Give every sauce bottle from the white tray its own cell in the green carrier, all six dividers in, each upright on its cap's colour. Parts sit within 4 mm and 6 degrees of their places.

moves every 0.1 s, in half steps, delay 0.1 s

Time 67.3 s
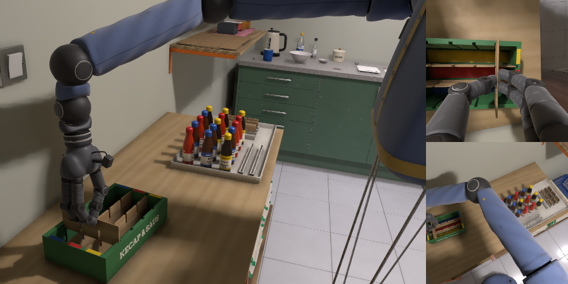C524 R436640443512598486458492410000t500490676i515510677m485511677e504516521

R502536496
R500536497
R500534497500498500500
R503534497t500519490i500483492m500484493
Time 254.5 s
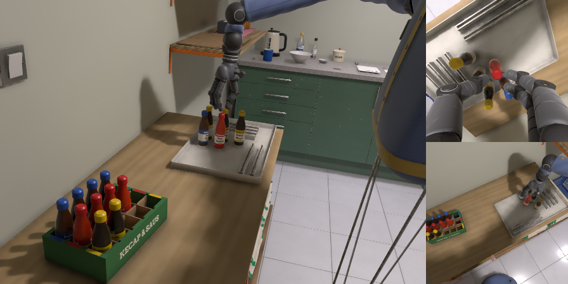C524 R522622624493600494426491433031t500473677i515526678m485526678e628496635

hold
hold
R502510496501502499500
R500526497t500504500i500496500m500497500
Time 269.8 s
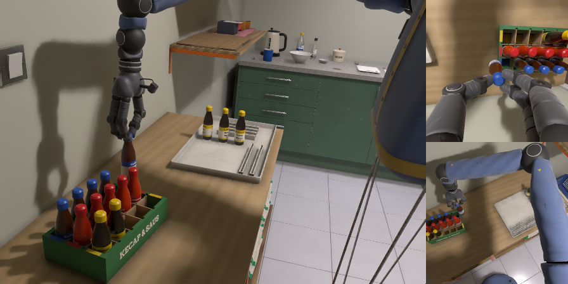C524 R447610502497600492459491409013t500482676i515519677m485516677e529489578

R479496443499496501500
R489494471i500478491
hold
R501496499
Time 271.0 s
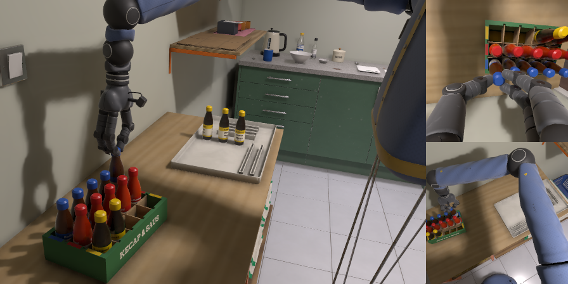C524 R442618492496600492461491408013t500482676i515519677m485516677e521494567

R501550499e493534493
R501534499
R503522497t500520491i500483493m500485494
R503512497t500507497i500494498m500495498
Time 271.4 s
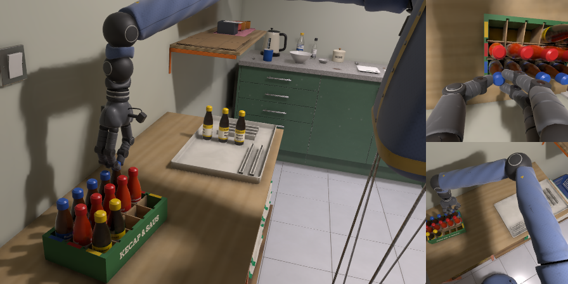C524 R442628493496600492461492408013t500482676i515519677m485516677e520500566

R500500497t500499500i500501500m500501500
Rt500498500i500502500m500502500
Rt500497500i500503500m500503500
Rt500497500i500503500m500504500
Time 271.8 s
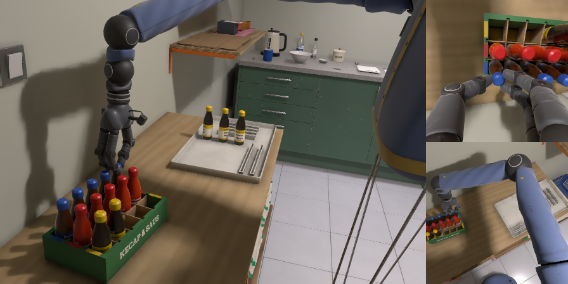C524 R442629492496600492461491408018t500480676i515521678m485518678e520501566

Ri500503500
R503492497i500501500
R503472497
R504450502t500497500i500501500m500503500
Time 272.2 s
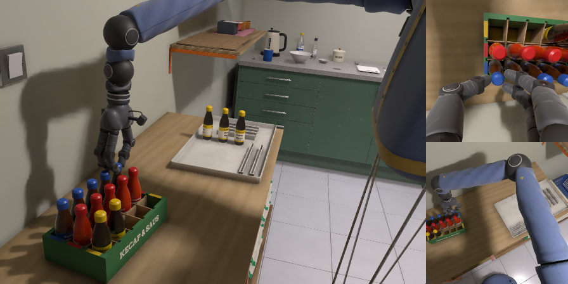C524 R442628492496600492461491408023t500477676i515524678m485522678e520501566

R519444523500502500500i500502500m500504500
R540452551501506499500t500497500
R552472572501506499500e546482569
R559490582500506500500t500498500e555490575
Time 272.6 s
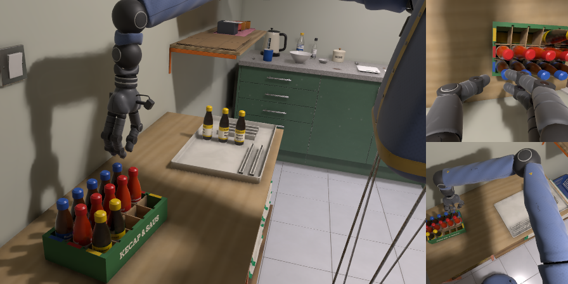C524 R447618500496600493459492409029t500474676i515525678m485525678e524496573

R563502584499508499500e560496578
R563500584499508499500
R563502584501508499500
R563500584501508499500
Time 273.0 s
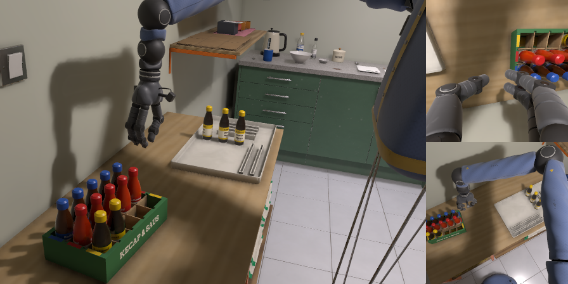C524 R461618519495600492454491412031t500472676i515526678m485526678e538493590

R561500582501508499500e569502564
R561500585500506500500e575496564
R561500585499506499500e576500560
R563498587500508497500e578498559
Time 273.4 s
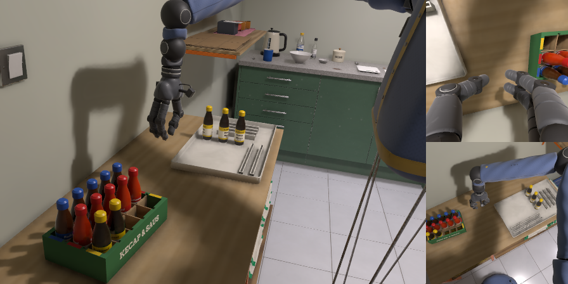C524 R474619538494600493449491414031t500472676i515526678m485526678e554493605

R563502584501508499500
R560498584500508500500
R563502584501508499500
R561498585501508499500e585500543
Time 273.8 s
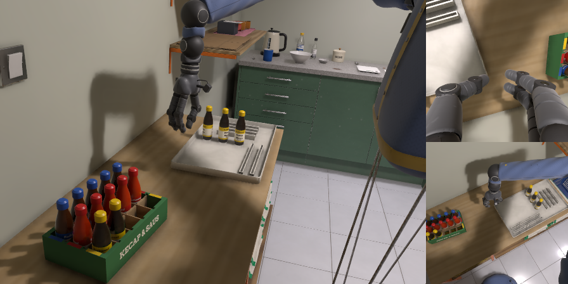C524 R487620556495600493444491418031t500472676i515526678m485526678e572493617

R563498584500508500500e588496541
R564500585500506500500
R561496585501506499500
R564504582501508499500
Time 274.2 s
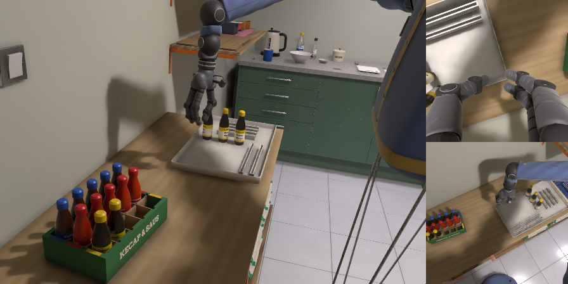C524 R501620575494600493440491421031t500472676i515526678m485526678e592493626

R561500582500508500500e588504526
R563500584500508500500e587502522
R561498585501508499500e584506519
R561500585501508499500e580510515
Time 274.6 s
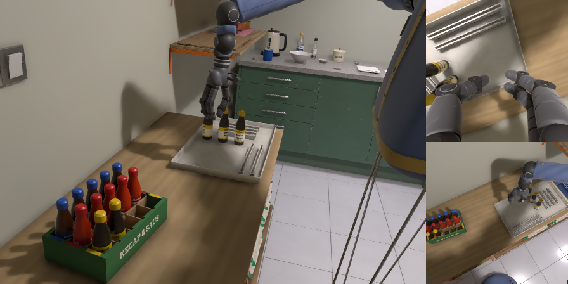C524 R514621594494600493435491425031t500472676i515526678m485526678e612494632

R561498585501508499500e582508514
R563500584500508500500e580510509
R563500584500508500500e578510506
R563498584501508499500e571506505
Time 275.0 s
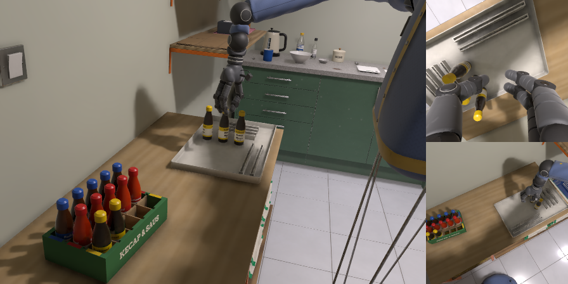C524 R528621613493600493431491429031t500472676i515526678m485526678e630495635

R561498585501508499500
R557498581501506499500
R551500565501506499500
R537498545
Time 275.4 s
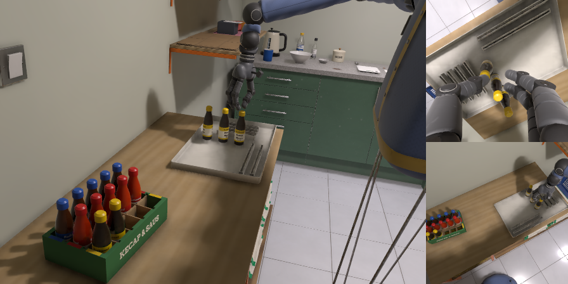C524 R540622631494600494427491432031t500472676i515526678m485526678e646497635

R519498523
hold
hold
hold
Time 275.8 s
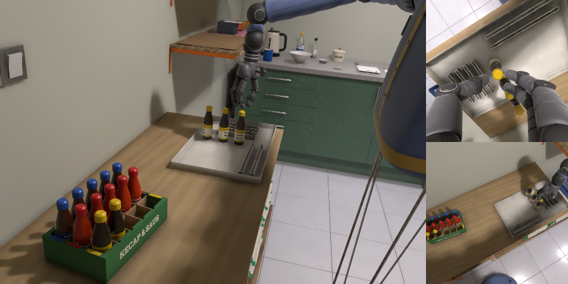C524 R544622636494600494426491433031t500472676i515526678m485526678e650498635

R502510496501502501500e501516501
R502524496t500503500i500497500m500497500
R502528496i500496500m500496500
R500524497t500504500i500496500
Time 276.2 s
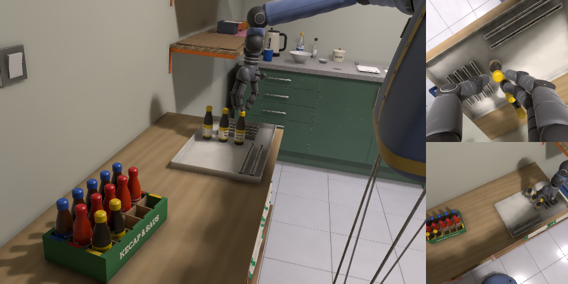C524 R544626636493600494426491433028t500474676i515524678m485524678e651500635

R502520496t500504500i500496500m500496500
R500512497i500496500m500496500
R500506497t500504500i500496500m500496500
R503502497i500496500m500496500
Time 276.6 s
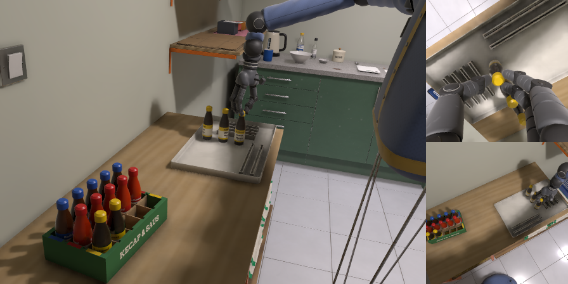C524 R544630636493600495426491433019t500478676i515520678m485520678e649501635

Rt500503499i500497499
Rt500513495i500490496m500489496
Rt500523489i500482492m500482492
Rt500526488i500480492m500480491
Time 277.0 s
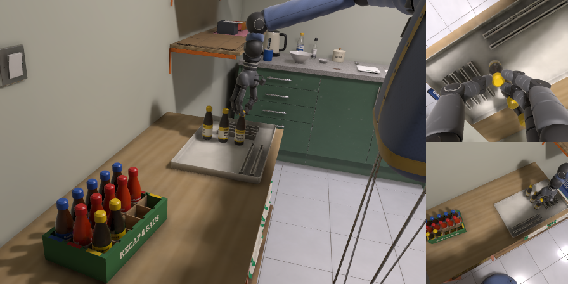C524 R544631635493600495426491433015t500480676i515517677m485518678e649501635

R500492497i500480492m500479491
R500470497t500525488
R499448493
R491436473500498500500
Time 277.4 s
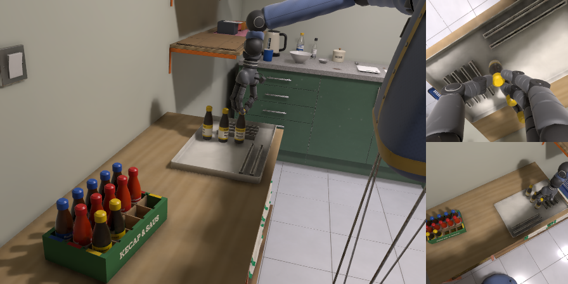C524 R544627636493600495426491433013t500481675i515516677m485518677e650501635

R480434450500496500500
R465452425500492500500e463482499
R456476407500492500500
R452484400499492499500
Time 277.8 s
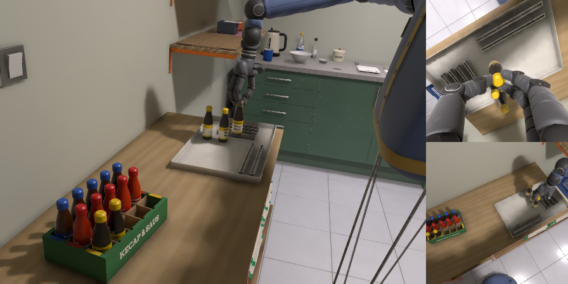C524 R538617624493600495429491430013t500481675i515516677m485518677e648498635

R455486400499490499500
R456486401500490500500e434492497
R457486403500492500500e429484495
R456484401500492500500
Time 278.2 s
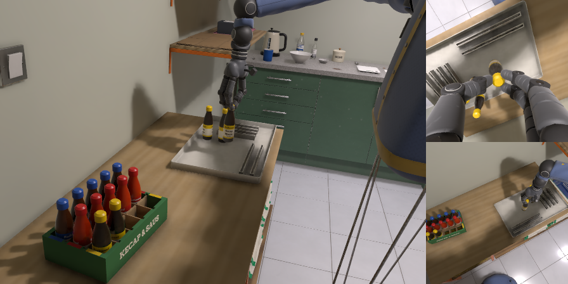C524 R528615603494600494433492426013t500481675i515516677m485518677e634496635

R455484400499490501500
R455486400499490501500
R456486401500492500500e418494484
R455488403500492500500e416490481
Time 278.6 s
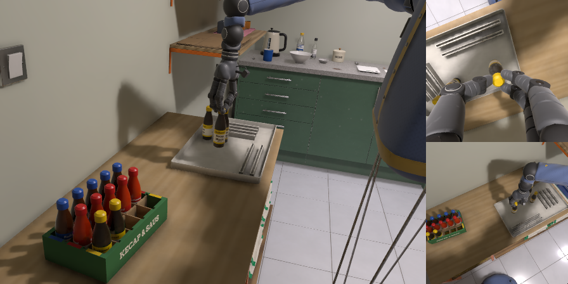C524 R518612582494600494438492422013t500481675i515516677m485518677e616494633

R455488400497492500500e413490475
R455490400497492500500e414494474
R455490400499492501500e412496468
R456492401500494500500e413500467
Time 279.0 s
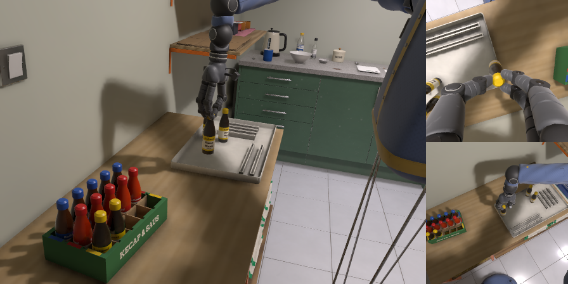C524 R507611561495600493443492418013t500481675i515516677m485518677e596491628

R456492401500494500500e411502461
R456496401499494501500e416502458
R455496400499494501500e415500454
R456496401500494500500e416506452
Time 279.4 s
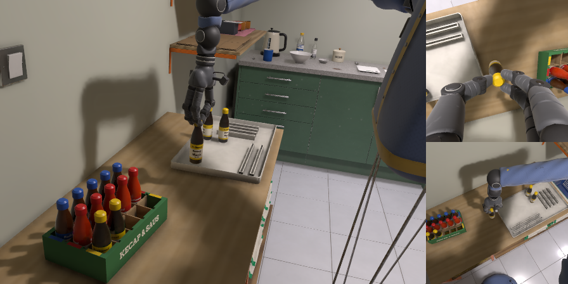C524 R497611540495600493447491416013t500481675i515516677m485518677e576490619

R453492401e417502447
R457500400500496500500e421506445
R456496401500494503500e422506438
R456492401500494503500e424504434
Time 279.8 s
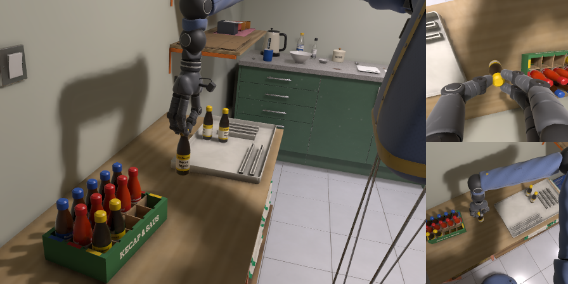C524 R487610519496600493450492414013t500481675i515516677m485518677e556491606

R455494400499494501500e426506430
R455496400499494501500e428508427
R456498401500494500500e433508429
R457496400e434508425
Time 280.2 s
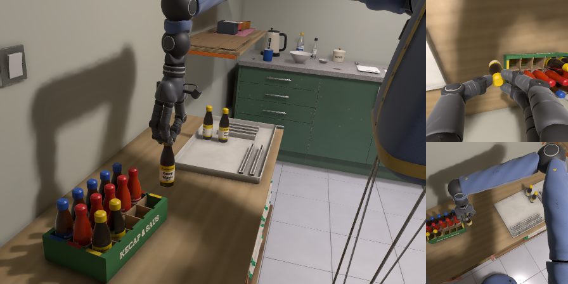C524 R476610498496600493454492412013t500481675i515516677m485518677e539491591

R457496400499496501500e439508421
R456496401499494501500e444508423
R456496401499494501500e447510421
R456494401500494503500e449506414
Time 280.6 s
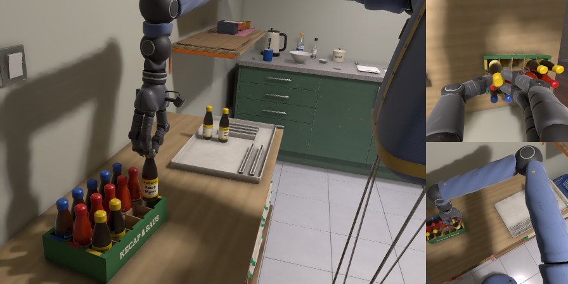C524 R466610478497600492457492410013t500481675i515516677m485518677e525492573

R459498404e453508415
R465496423500496500500
R476494443
R488496470500498503500
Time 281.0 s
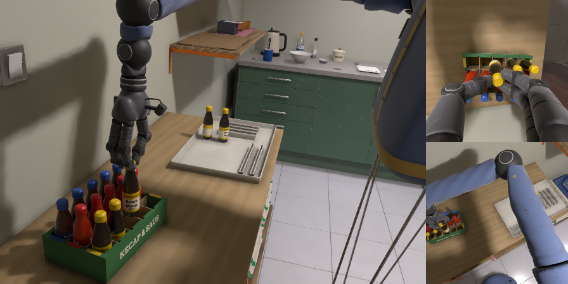C524 R457610460497600493460492409013t500481675i515516677m485518677e514493555

R499496490
hold
hold
hold
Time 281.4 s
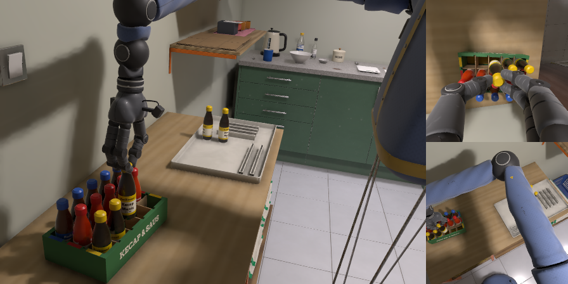C524 R457610458496600492461491408013t500481675i515516677m485518677e513493552

hold
R499498496
hold
R502498496
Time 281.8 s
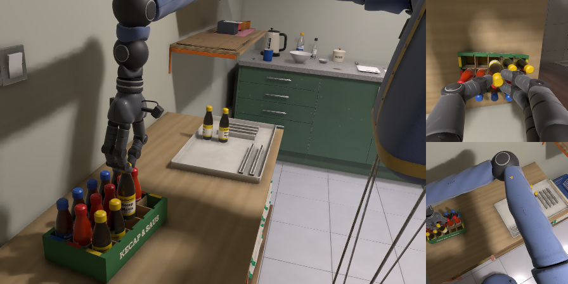C524 R456610457496600492461491408013t500481675i515516677m485518677e513493552

hold
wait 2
R504512496499500499500
R506528494500500497500
R504546496
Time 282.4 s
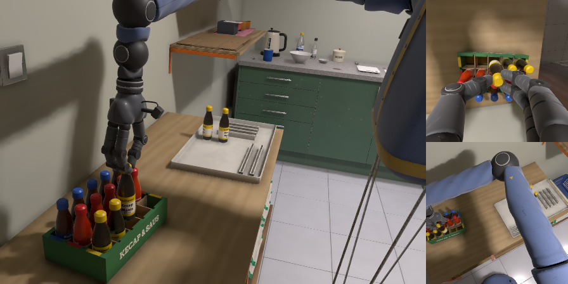C524 R456611457496600492461491408013t500481675i515516677m485518677e513494552

R503556497e494538494
R503560497e496540493
R503554497e494536494
R501536499e499524496
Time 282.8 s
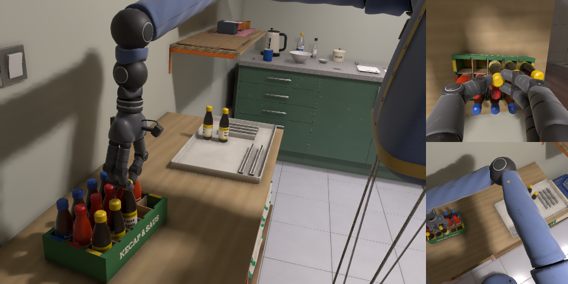C524 R457624457497600492461492408013t500481675i515516677m485518677e512502550

R501522499t500519492i500485494m500483493
R503508497t500506498i500495498m500494498
R503504497t500499500i500501500m500501500
Rt500498500i500502500m500502500
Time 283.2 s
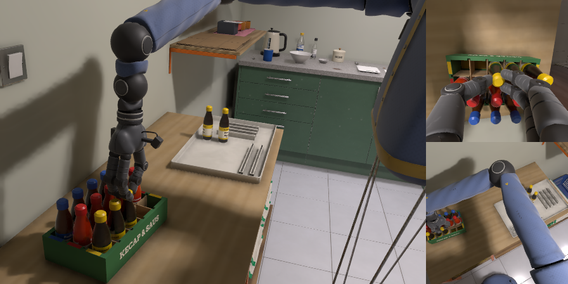C524 R457629457497600492461492408014t500481675i515517677m485518677e511505549

Rt500497500i500503500m500503500
hold
Ri500502500m500502500
Rm500501500
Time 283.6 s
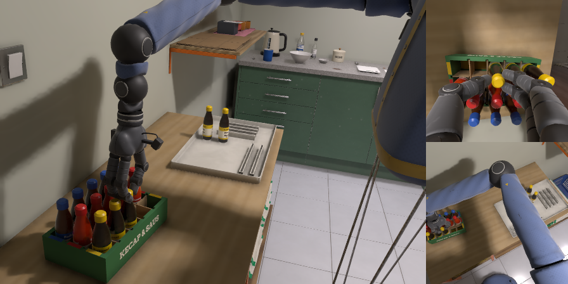C524 R457630457497600492461492408020t500477675i515520677m485521677e511505549

hold
R503496497
R504496499
hold
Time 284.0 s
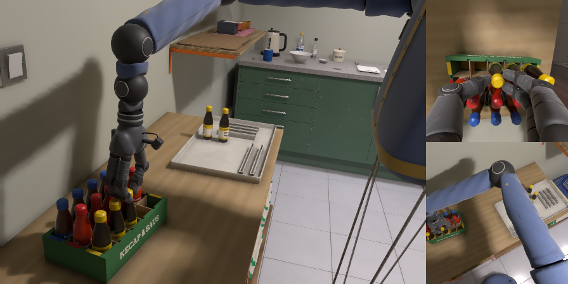C524 R457630457497600492461492408022t500477675i515521677m485522677e511505549

Ri500501500m500501500
hold
Ri500501500
R500484497t500499500i500502500m500501500
R500458497t500498501i500502501
R509444516t500496501i500504501m500503501
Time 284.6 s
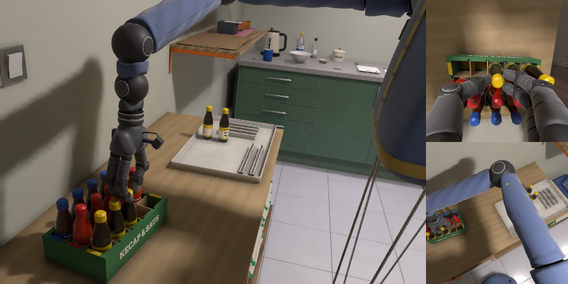C524 R457629457497600492461492408023t500477675i515522677m485523678e512505550

R521448549500504500500
R529462577500506500500m500502500e536474576
R537484594500506500500e544486582
R540498600499506499500e551494589
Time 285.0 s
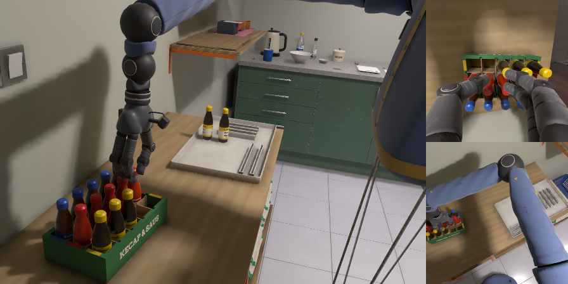C524 R461618467496600492458491409029t500473676i515525678m485525678e517498561

R538502601500508497500t500499500
R535498601501508499500
R540504600501506499500
R540498600500506500500e568496584
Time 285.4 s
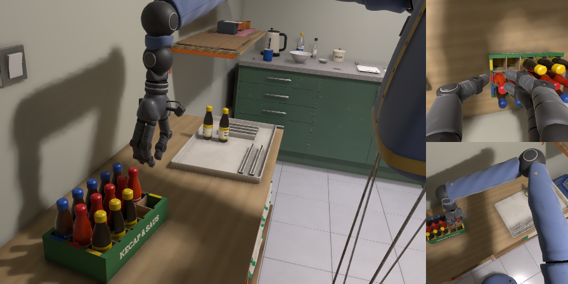C524 R469619489496600492454491412031t500473676i515526678m485526678e529497579

R541500602500506500500e569492575
R540500603501508499500
R538498601501508499500
R540500600501506499500
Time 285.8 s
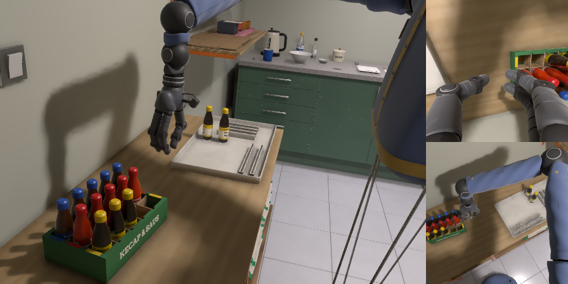C524 R478619512496600492449491414031t500472676i515526678m485526678e544496597

R541500602501506499500e579498566
R540500603500508500500e583496562
R538500601500508500500e583500556
R540502600501506499500e583506553
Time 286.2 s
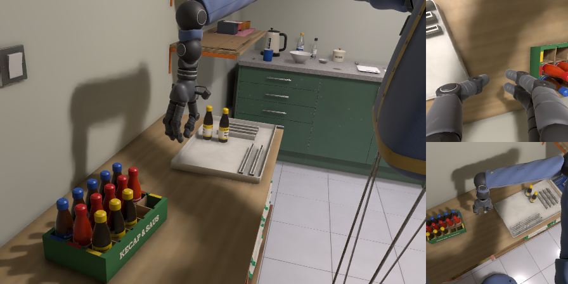C524 R486619534495600492445491417031t500472676i515526678m485526678e562495611

R538494601503506500500e579496546
R540498600503508500500e579498543
R540500600500508500500e584502539
R540502600500508500500e585506538
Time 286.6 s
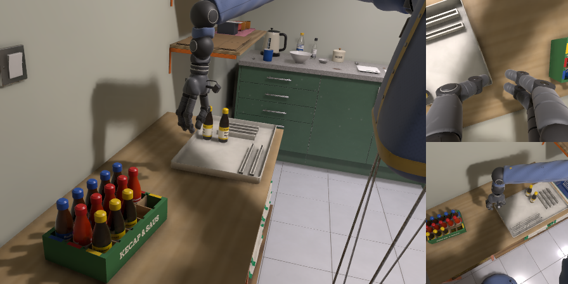C524 R495620557495600493441491420031t500472676i515526678m485526678e580495621

R541498602500506500500e584506533
R538494601503506500500e576502528
R538502601501508499500e573504525
R538500601500508500500e572504520
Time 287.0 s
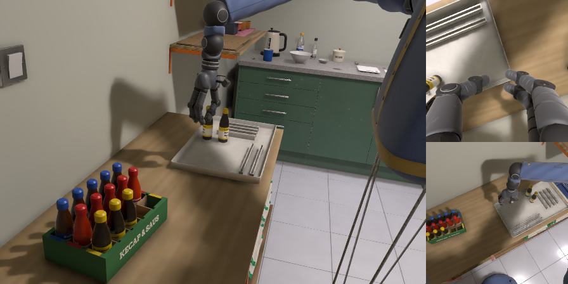C524 R503620579494600493437491423031t500472676i515526678m485526678e598495629

R540498600500508500500e569502517
R541498599503506500500
R540498600503506500500
R538498601501508501500
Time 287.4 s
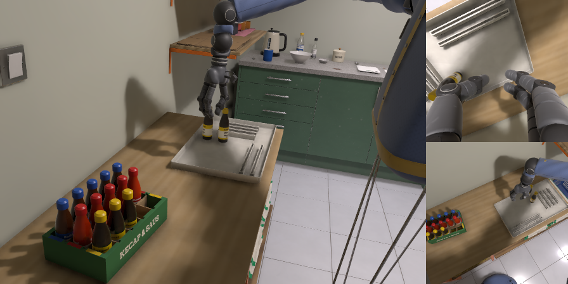C524 R512621602494600493433491427031t500472676i515526678m485526678e614495633

R538498601500508500500e552502508
R540498600501506499500
R538498599503506500500
R536500587503506500500
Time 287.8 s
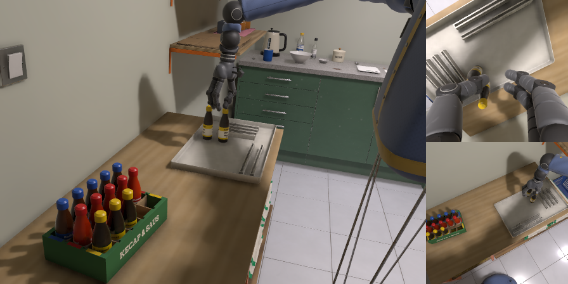C524 R520621624494600493429491430031t500472676i515526678m485526678e627496635

R529496572501506499500
R517496544
R507496516501502501500
R501496499
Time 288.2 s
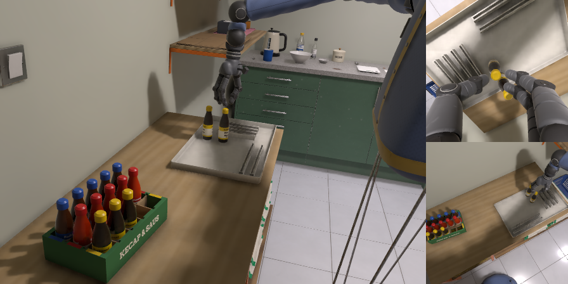C524 R526622640494600493426491433031t500472676i515526678m485526678e633498635

hold
R502496496501500499500
hold
hold
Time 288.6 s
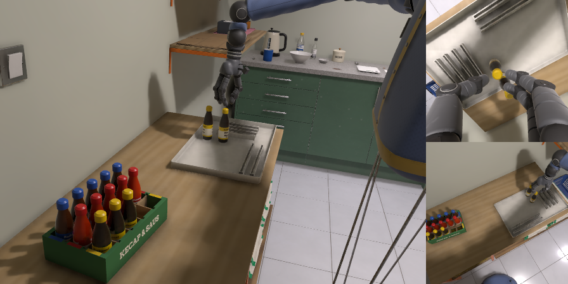C524 R527622640493600494426491433031t500472676i515526678m485526678e633498635

hold
R501512499
R501526499t500504500i500496500m500496500e486504500
R502530496i500495500
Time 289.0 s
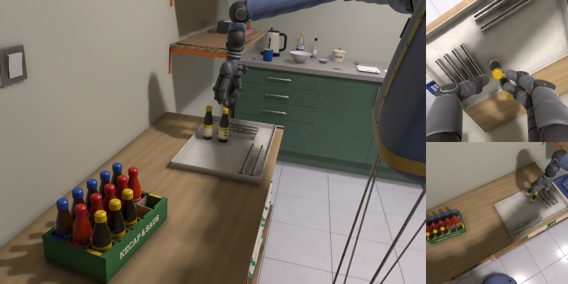C524 R526623641494600494426491433031t500472676i515526678m485526678e633498635

R500526497t500504500i500495500m500496500
R502520496t500504500i500495500m500496500
R502514496t500504500i500495500m500496500
R502506496t500504500i500500499m500496500
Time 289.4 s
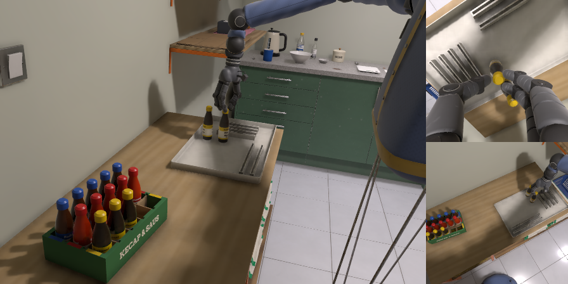C524 R526629641494600494426492433021t500477676i515520678m485521678e631499635

Rt500501500i500499500m500499500
R501498499t500510496i500491497m500492497
Rt500520491i500482493m500484493
Rt500523489i500481492m500481492
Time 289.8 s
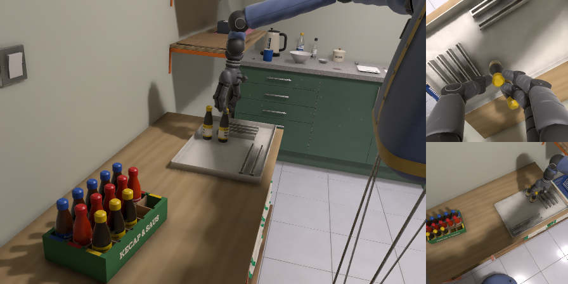C524 R526631641494600494426491433016t500480676i515518678m485519678e630500635

Ri500482493m500481493
R502492496t500523490i500481493m500481493
R502470496t500524489
R500446492i500481492m500480492
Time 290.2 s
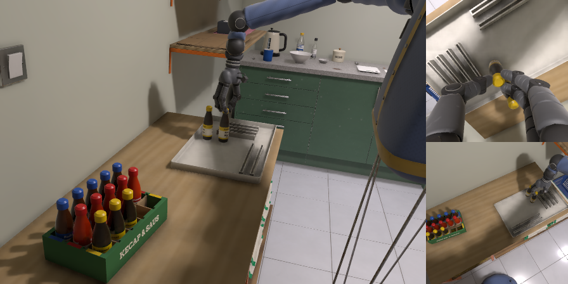C524 R527630641494600494426492433013t500481675i515516677m485518677e631500635

R491432470500496500500t500525487i500480491m500479491
R483436442500494500500t500525488e487478498
R471454417500492500500
R464474401500490500500
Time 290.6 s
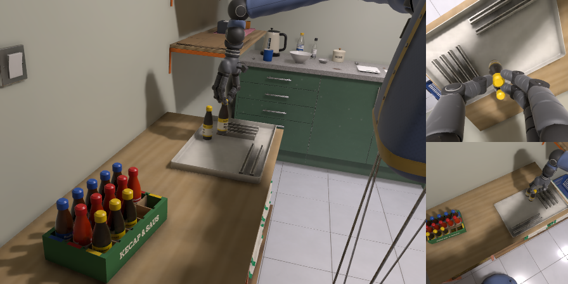C524 R523618633493600494428491431013t500482675i515516677m485518677e632496635

R462484393499490499500
R462484393499490499500e444490493
R463486394500490500500e442488491
R463484394500490500500e441492490
